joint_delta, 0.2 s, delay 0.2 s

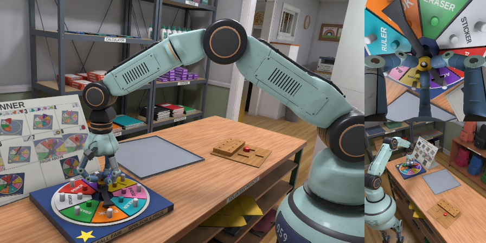R joints 21 50 70 3 58 26, 566 -221 80, -4 3 -100, 65 -76 -4, 22, tips 0 -20 132, 16 8 132, -16 8 133. Torso joints 306. Base. Camera 570 582 502, -26 -93 -27, -97 24 10

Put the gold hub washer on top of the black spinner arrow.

R500516496501492499485t500504498i497498498m504497498
